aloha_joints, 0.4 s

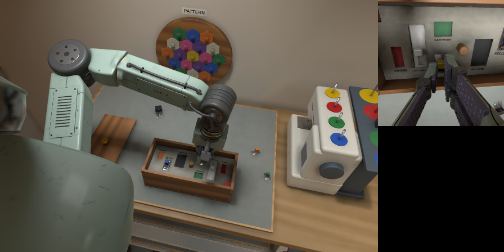R joints -27 108 85 126 -103 -91 -100, 545 -209 99, 9 11 -99, -1 99 11, 9. Torso joints 600. Base. Camera 70 -277 788, 64 15 -76, 23 -97 0
[-0.469, 1.878, 1.478, 2.202, -1.802, -1.590, -1.737, 0.07, 0.600, 0.000, 0.000, 0.000]

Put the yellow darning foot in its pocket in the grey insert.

[-0.547, 1.813, 1.449, 2.201, -1.822, -1.542, -1.665, 0.00, 0.599, 0.000, 0.000, 0.000]
